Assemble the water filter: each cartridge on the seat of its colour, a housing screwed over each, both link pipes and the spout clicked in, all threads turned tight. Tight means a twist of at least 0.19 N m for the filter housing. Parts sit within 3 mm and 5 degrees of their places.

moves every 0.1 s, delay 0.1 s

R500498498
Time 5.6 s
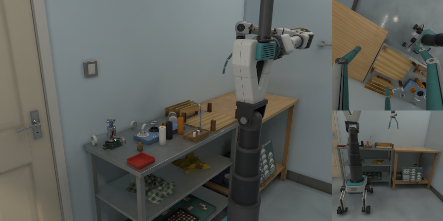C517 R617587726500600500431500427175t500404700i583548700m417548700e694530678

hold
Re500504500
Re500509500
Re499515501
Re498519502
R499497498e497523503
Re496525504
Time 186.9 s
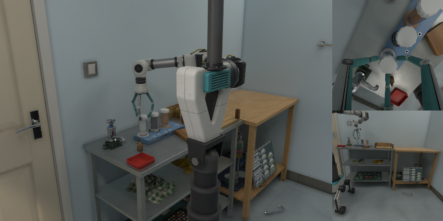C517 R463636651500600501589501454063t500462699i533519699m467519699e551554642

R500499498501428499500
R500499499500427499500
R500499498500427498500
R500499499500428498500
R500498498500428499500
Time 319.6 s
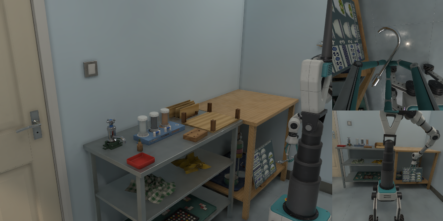C517 R727755741500600501524501403005t500488699i505506697m495506698e779611725

R500479499e499481495
R500483498e499486495
R500488498e500491496
hold
hold
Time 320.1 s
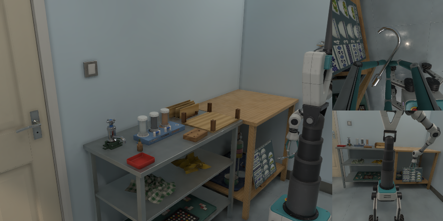C517 R727749741500600501524501403005t500488699i505506697m495506698e779606723

hold
R501490500500498500500
R502480501500495499500
R504463503500489499500
R505449503499483500500
R506438505499477500500
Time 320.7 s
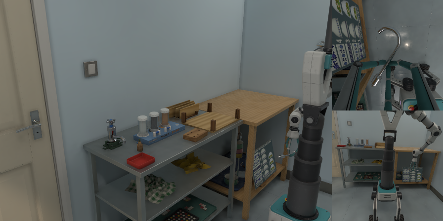C517 R728742742500600501531500405005t500488699i505506697m495506698e782598726

R507433505499473500500
R507431505500469500500
R507431505500466500500
R506431505500464500500
R505430506499462500500
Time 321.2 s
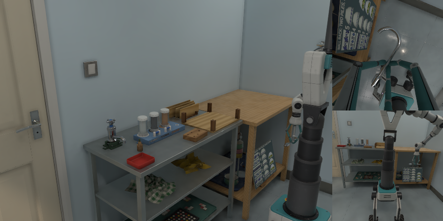C517 R731715745500600501567500426005t500488699i505506697m495506698e788573732

R504430507499460500500
R503430508499458500500
R502431508499457500500
R500431509500456500500
R498431509500455500500
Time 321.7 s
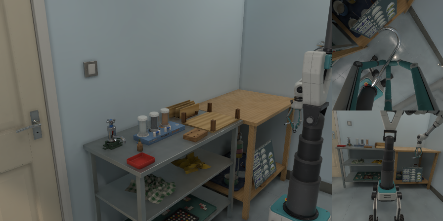C517 R732687748500600500597500475005t500488699i505506697m495506698e790545733

R495432510500455500500
R492433511499455500500
R489437512499456500500
R487447512500463500500
R486458512501470501500
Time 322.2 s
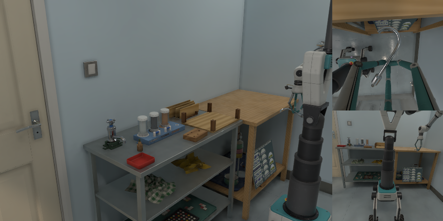C517 R729660754500600500593500537005t500488699i505506697m495506698e789525728

R481466517504475502500
R475468523506476503500
R466469530510476504500
R459470533512476505500
R452474533513477506500
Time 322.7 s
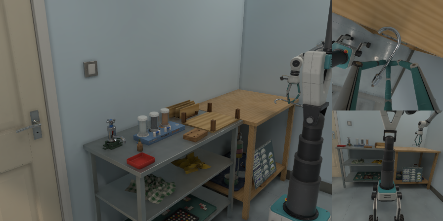C517 R719646763496600508573498569005t500488699i505506697m495506698e790524727

R448478531513478507500
R444482528513479507500
R442486526514481508500
R440489522514482509500
R438492519514482510500
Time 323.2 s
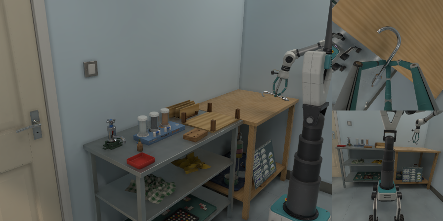C517 R696638777481596522549489586005t500488699i505506697m495506698e789542733

R437494515514482511500
R436495512513483512500
R435495508513484513500
R435495503513484514500
R435494498513484515500
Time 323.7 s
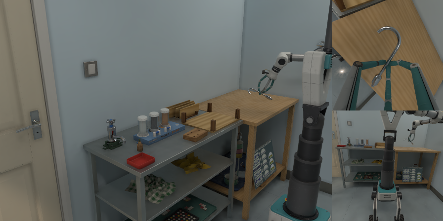C517 R669636784460586532529479593005t500488699i505506697m495506698e782574737

R436494493512484516500
R436493487510485517500
R438492482509485518500
R440491477508485519500
R443490472507485520500
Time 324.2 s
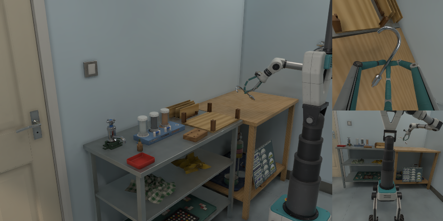C517 R641633780434569532514470594005t500488699i505506697m495506698e774591736

R446489467505485521500
R449488462503485521500
R453487457501486522500
R457487453498487523500
R462488448494487523500
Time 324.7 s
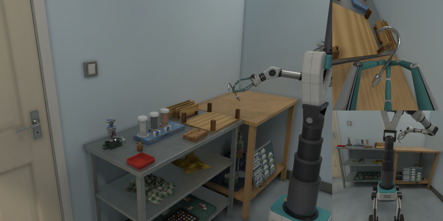C517 R617627765412544518503468595005t500488699i505506697m495506697e767604733

R467488445489488523500e485545472
R472490442486488522500e482557459
R477492440484488521500
R483494439484487520500
R488497441485487518500e473564428
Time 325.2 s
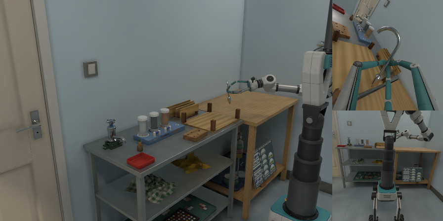C517 R604622740401517496493485599005t500488699i505506697m495506697e759625717

R493500451488490514500e474553432
R496501463491493510500e479537446
R499501479495496506500
R500500489m505494497
hold
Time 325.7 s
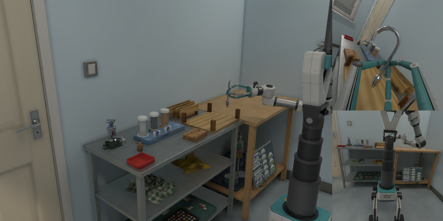C517 R602621723401499483483497599005t500488699i505506697m495506697e752640698

Rt500509497
Ri495494497
hold
hold
hold
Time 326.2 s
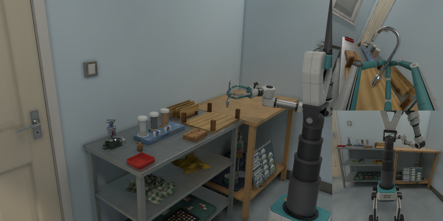C517 R602621723402498483483498598005t500488699i505506697m495506697e752640697

Rt500510497i494494497m507494497
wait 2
R495494500499501500500m506494497
R489487503497502500500
R480474509494505501500t500509497i495494498m505494497
R473462514492508502500
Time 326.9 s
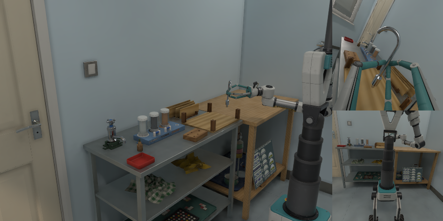C517 R600619724401498484484499599005t500489699i505506697m495506697e750640700

R471453517490509504500t500508497i496495498m505495498
R472450516489509505500
R479457513491508505500m505494498
R486467508493506504500t500509497i495494497
R493481503496503503500
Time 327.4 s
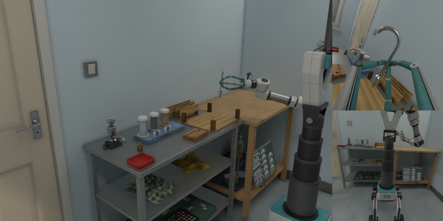C517 R589601731400491497496512599005t500489699i505506697m495506697e742635711

R497489500i494494497m506494497
hold
hold
hold
hold
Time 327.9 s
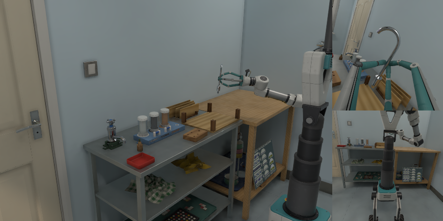C517 R588598732401489498497515599005t500489699i505506697m495506697e741635712

hold
R498497496
R495495492501499500500
R491492487501498500500e496493512
R487489482501497499500e494488519
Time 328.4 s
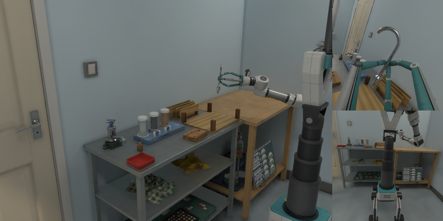C517 R587597731401489498496514599005t500489699i505506697m495506697e740634713

R484487478501496499500e493482526
R482486474502496499500e491478530
R482486470503495499500e491474533
R483487468503495499500e491470536
R485489467503494499500e491465537
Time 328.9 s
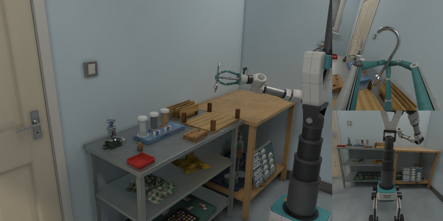C517 R580592722401490492491512599005t500489699i505506697m495506697e736625726

R489493467503494498500e493460538
R494497470504495498500e496457536
R498499477503496498500e498455534
R502501484503497499500e501452532
R506503489503497499500e503447532
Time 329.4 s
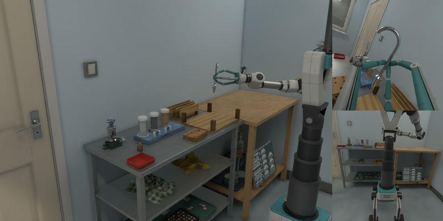C517 R577592710401492485484508598005t500489699i505506697m495506697e734607741

R512506494504498499500e508443530
R519509499504498498500e513439528
R524510507504499498500e517439524
R527509512504499498500e521442519
R529509516504499498500e523446514
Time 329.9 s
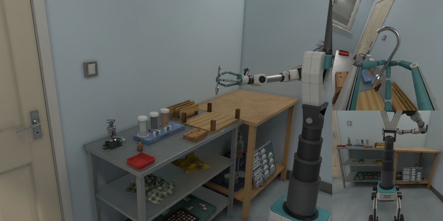C517 R583595711402495482482503598005t500489699i505506697m495506697e739586751

R530507518e524452509
R530506518503500499500e524457506
R529504517503500499500e524463503
R526503514e521470501
R522502512502501499500e518477499
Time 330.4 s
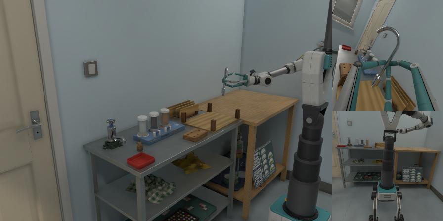C517 R595599719402497482482499598005t500489699i505506697m495506697e748570753

R518501509e514480499
R514500507e512484499
R509499504501500499500e510489499
R505499501e506496498
R502499499e503497499
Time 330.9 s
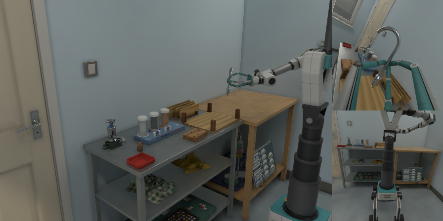C517 R602599723402498483483498598005t500489699i505506697m495506697e753565753

hold
hold
hold
B500501500
B502504500
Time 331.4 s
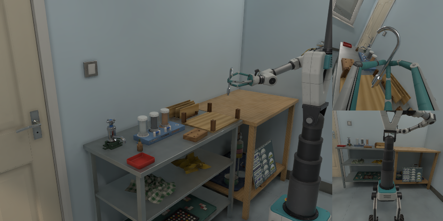C517 R602600723402498483483498598005t500489699i505506697m495506697e753564753

B505512500
B510522500
B515532500
B519541500
B523549500
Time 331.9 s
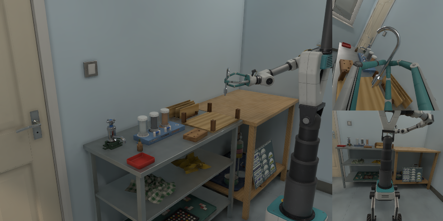C517 R592600720402498482482498598005t500489699i505506697m495506697e738565748

B525554500
B527557499
B528559500
B529559500
B528558500
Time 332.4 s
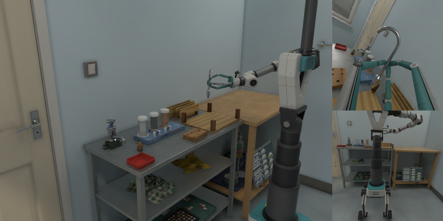C517 R560600706402499482482498598005t500489699i505506697m495506697e707565735

B526554500
B523549500
B520542500
R503499500500500501500 B516535500
B511525500
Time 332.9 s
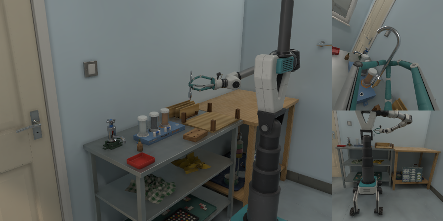C517 R532600696402499483483498598005t500489699i505506697m495506697e682564725

B507515500
hold
hold
hold
hold
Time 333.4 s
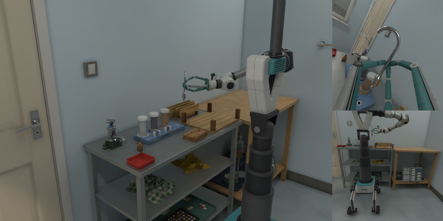C517 R527600694402498483483498598005t500489699i505506697m495506697e678564723

hold
hold
hold
hold
hold
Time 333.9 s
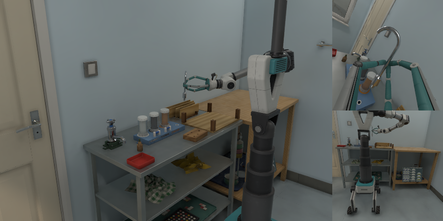C517 R527600694402498483483498598005t500489699i505506697m495506697e677564723

hold
R496504497
R492511497500499499500
R485522496500498499500
R481533496499498498500
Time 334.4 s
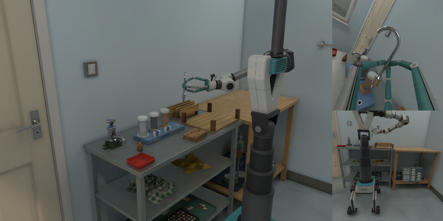C517 R525603694402498482482498598005t500489699i505506697m495506697e674566724

R478541494499497498500
R479546494499498498500
R482549495500498498500
R486550496500499498500
R490548497500499498500e473520498
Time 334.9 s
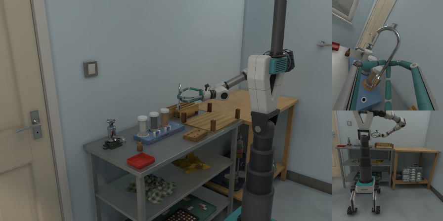C517 R517622692402501478478499598005t500489699i505506697m495506697e661574725

R493544497e477517498
R496535497e482513498
R498525498e489513497
R500513498
hold
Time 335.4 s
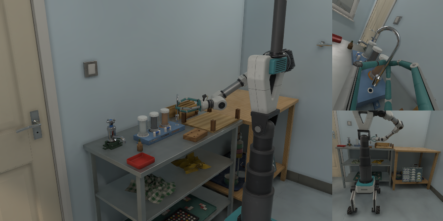C517 R515636692403502478478500597005t500489699i505506697m495506697e654581724

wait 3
R500499499
hold
hold
R499500498
R499501499
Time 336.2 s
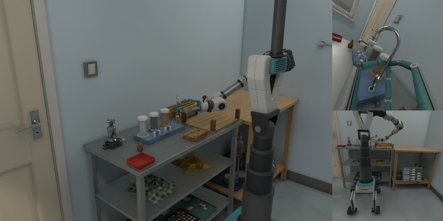C517 R515637692402502478478500598005t500489699i505506697m495506697e654581724

R499502499
R500503499500500501500
R500504499
R500504499
R499505499
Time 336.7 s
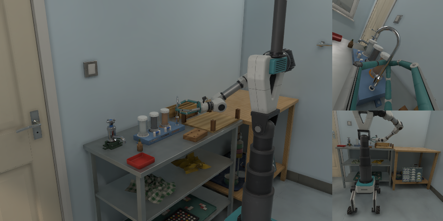C517 R515639692403501478478500597005t500489699i505506697m495506697e653582723

R500506499
R500506499
R500506498
R500506498
R500506498
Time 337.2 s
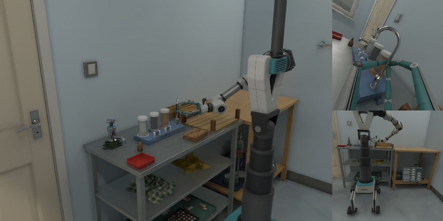C517 R514642692402501478478500598005t500489699i505506697m495506697e652584723

R500505498
R500504498
hold
R500501499
hold
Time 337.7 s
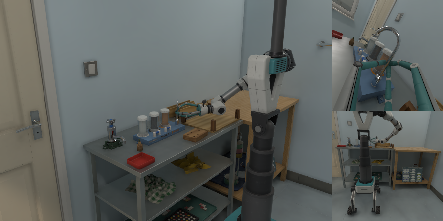C517 R514644692402501478478500598005t500489699i505506697m495506697e652585722

hold
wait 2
R500499498t500504498i500497499m500497499
Rt500493500i510503501m490503501
R501499499t500486501i517507502m483507502
R506499500t500485501i518508503m482508502
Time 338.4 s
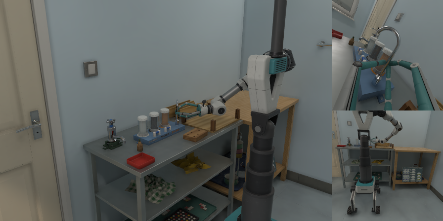C517 R514644692402501478478500598013t500485698i509507697m490507698e652585722

R512499501t500491501m490505502
R518498502i504502501m497502501
R521497503500501499500
R523496504500504497500
R524494503500508494500
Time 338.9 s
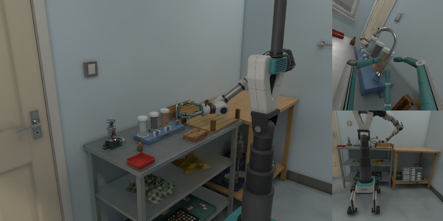C517 R520644693402502479479500598041t500473700i523514700m477514700e658583723

R524493502499513491500
R523491500497516488500
R520491499488517487500e541505490
R516491499478518487500e533506490
R512492499470520489500e523505492
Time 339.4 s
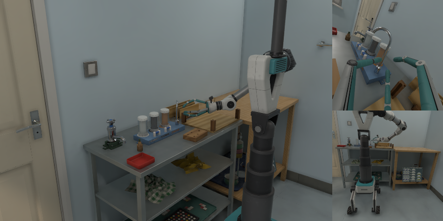C517 R529642696401516497499509600041t500473700i523514700m477514700e675585720

R510493499465521490500e515503494
R508493499461523492500e508499498
R507494500459524493500
R506495500457526494500
R505495500455527495500
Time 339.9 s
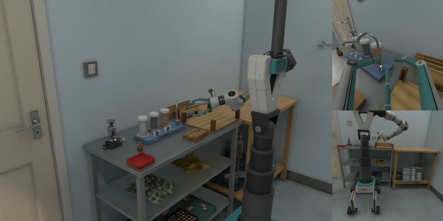C517 R533640697406532514531555577041t500473700i523514700m477514700e678585719

R504495499453528496500
R503495499452529497500
R502496499451530498500
R501496499450531499500
R500496499450533499500
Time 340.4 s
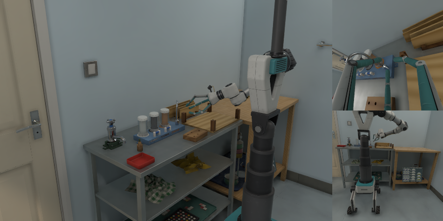C517 R535639698416550522553585509041t500473700i523514700m477514700e676586719

R499496500449534499500
R498496500449534498500
R497497500449535498500
R496497500450536497500
R495498499451536495500
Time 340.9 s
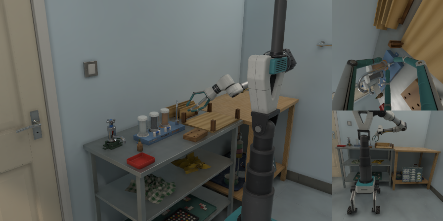C517 R536640699427567517538559429041t500473700i523514700m477514700e671586720

R494499499452537493500
R493500499453538491500e481493506
R491501499455540489500
R489501499457541486500
R488502497460542484500
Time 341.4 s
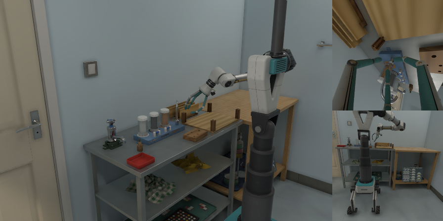C517 R534641698441581502491496401041t500473700i523514700m477514700e662585722

R486503496462543482500
R484505495466545481500
R481507494469546480500
R482508493475543483500
R483508493481538488500
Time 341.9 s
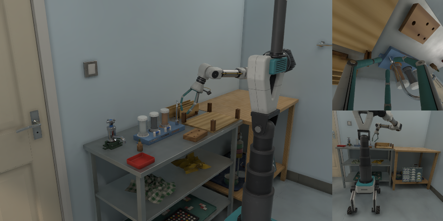C517 R528644696461591488430462439041t500473700i523514700m477514700e644587722

R483509493489526493500
R481510492495515497500
R480509491
R482508492e485503496
R489504494
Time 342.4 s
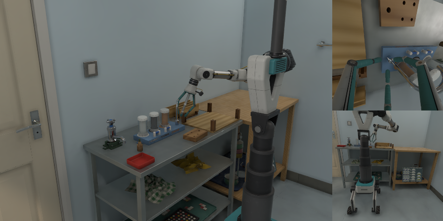C517 R521648693465593487413463467041t500473700i523514700m477514700e635591719

R494501496
hold
hold
R500499499
hold
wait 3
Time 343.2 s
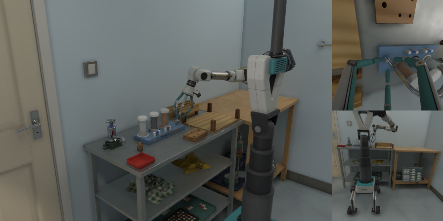C517 R519649693465593487413463467041t500473700i523514700m477514700e634590719

R501499499
hold
hold
R500499499
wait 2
R498504498
R495510496
R492517495
R491521495
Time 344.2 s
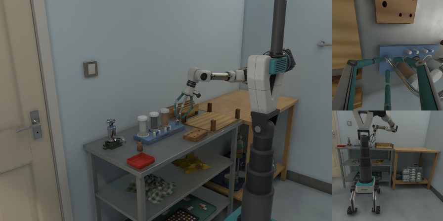C517 R518651692465593487413463467041t500473700i523514700m477514700e633592718

R492520495
R494516496500500500500
R496509497
hold
hold
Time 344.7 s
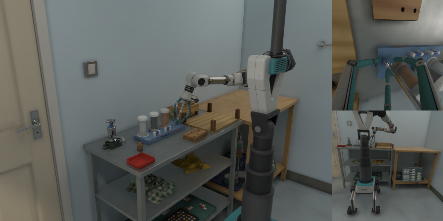C517 R515658691465593487413463467041t500473700i523514700m477514700e631595716

hold
hold
Rt500506500i495497500m506497500
Rt500511500i490494500m510494500
Rt500504499i495497498m505497498
Rt500508497i489494496m511493496
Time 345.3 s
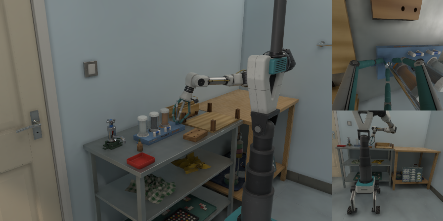C517 R515659691465593487413463467024t500481700i516509699m485509700e631595716

Rt500501500i497498500m502498500
Rt500505500i495497500m505497500
Rt500509498i489494497m511494497
Rt500514495i484490493m518490492
hold
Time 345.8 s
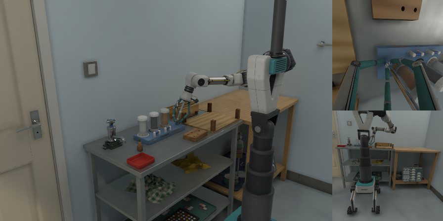C517 R515659691465593487413463467020t500483699i514508699m486508699e631595716

Rt500512496i484491493m517491493
hold
hold
R500499499500496500500i484491494
R499498499500491499500
R499498500499487499500
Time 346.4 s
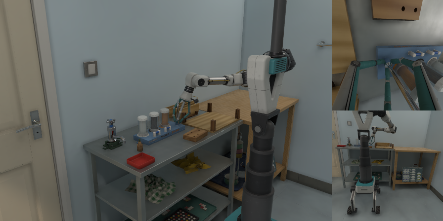C517 R515659691466593486414463466019t500483698i514508699m487508699e630594716

R498498500499484498500
R498498501499482498500
R498498501499480498500
R498498501499478498500
R498498500500476499500
